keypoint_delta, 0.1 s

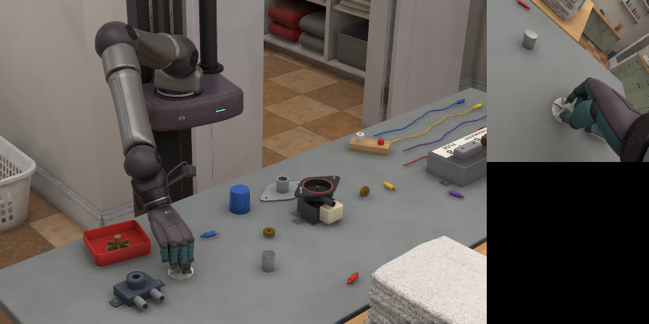R -136 996 1464, 0 100 0, 59 0 -81, 5, tips 15 33 124, 16 61 125, 6 43 73, -10 40 64, -21 39 58. Base. Camera 1014, 0 45 89, 100 0 0

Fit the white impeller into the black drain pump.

R500491500502500496497500503t501514496i502487496m500500497r500500497l501500498 B500500500
